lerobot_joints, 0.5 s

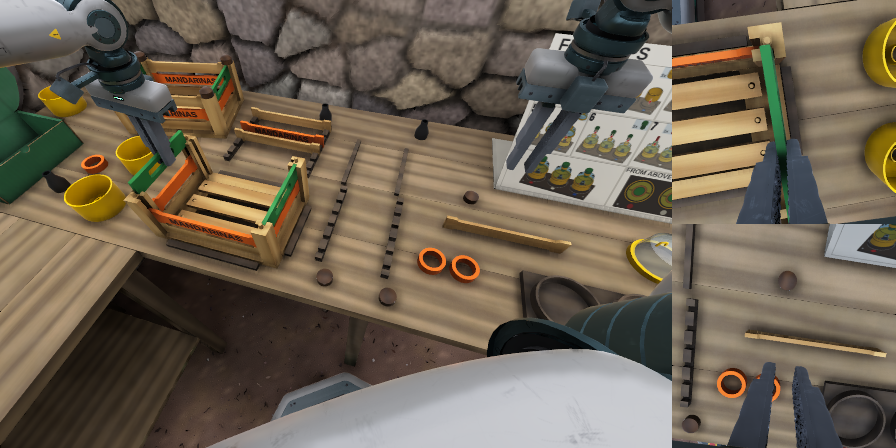R joints 102 85 -80 131 -74 106 -97, 377 -445 219, 0 0 -100, -57 -82 0, 18. L joints 104 27 -107 85 -81 82 21, 688 171 140, 4 7 -100, 57 82 8, 7. Torso joints 685. Base. Head -18 54. Camera 124 -25 560, 55 -18 -81, -32 -95 0
{"right_j1.pos": 101.6, "right_j2.pos": 85.0, "right_j3.pos": -79.6, "right_j4.pos": 131.3, "right_j5.pos": -74.4, "right_j6.pos": 105.7, "right_j7.pos": -96.9, "right_grip.pos": 14, "left_j1.pos": 104.0, "left_j2.pos": 27.5, "left_j3.pos": -107.0, "left_j4.pos": 85.3, "left_j5.pos": -81.1, "left_j6.pos": 82.4, "left_j7.pos": 20.9, "left_grip.pos": 6, "t1.pos": 684.7, "forward.pos": 0.0, "left.pos": 0.0, "turn_left.pos": 0.0, "pan.pos": -18.5, "tilt.pos": 54.3}

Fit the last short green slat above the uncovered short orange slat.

{"right_j1.pos": 101.6, "right_j2.pos": 85.0, "right_j3.pos": -79.6, "right_j4.pos": 131.3, "right_j5.pos": -74.4, "right_j6.pos": 105.7, "right_j7.pos": -96.9, "right_grip.pos": 14, "left_j1.pos": 100.3, "left_j2.pos": 28.5, "left_j3.pos": -106.0, "left_j4.pos": 82.8, "left_j5.pos": -79.5, "left_j6.pos": 80.4, "left_j7.pos": 17.5, "left_grip.pos": 0, "t1.pos": 684.7, "forward.pos": -0.1, "left.pos": 0.0, "turn_left.pos": 0.0, "pan.pos": -18.5, "tilt.pos": 54.3}
